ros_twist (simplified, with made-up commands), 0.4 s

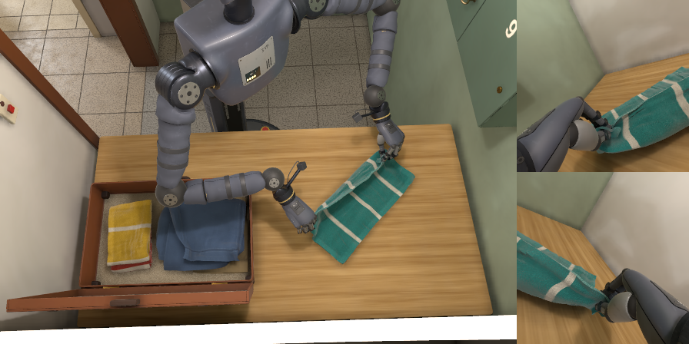R 516 -120 86, 30 5 -95, 95 2 30, 0, tips 15 42 124, 21 53 126, 4 49 126, -13 47 122, -27 49 109. L 511 246 85, 29 -24 -93, -96 -1 -29, 0, tips 16 -41 124, 23 -54 127, 7 -51 125, -12 -47 122, -27 -49 109. Base. Camera 662 -431 1402, -28 21 -94, 65 76 -2

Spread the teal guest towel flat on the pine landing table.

right_twist: {linear: {x: -0.073, y: -0.001, z: -0.063}, angular: {x: 0.01, y: 0.10, z: 0.00}}
right_gripper: {position: 0.000}
right_thumb: {thumb_x: 0.000, thumb_y: 0.000, thumb_z: 0.000}
right_index: {index_x: 0.000, index_y: 0.000, index_z: 0.000}
right_middle: {middle_x: 0.000, middle_y: 0.000, middle_z: 0.000}
right_ring: {ring_x: 0.000, ring_y: 0.000, ring_z: 0.000}
right_little: {little_x: 0.000, little_y: 0.000, little_z: 0.000}
left_twist: {linear: {x: -0.071, y: 0.000, z: -0.064}, angular: {x: 0.00, y: 0.09, z: 0.00}}
left_gripper: {position: 0.000}
left_thumb: {thumb_x: 0.000, thumb_y: 0.000, thumb_z: 0.000}
left_index: {index_x: 0.000, index_y: 0.000, index_z: 0.000}
left_middle: {middle_x: 0.000, middle_y: 0.000, middle_z: 0.000}
left_ring: {ring_x: 0.000, ring_y: 0.000, ring_z: 0.000}
left_little: {little_x: 0.000, little_y: 0.000, little_z: 0.000}
cmd_vel: {linear: {x: 0.000, y: 0.000}, angular: {z: 0.000}}
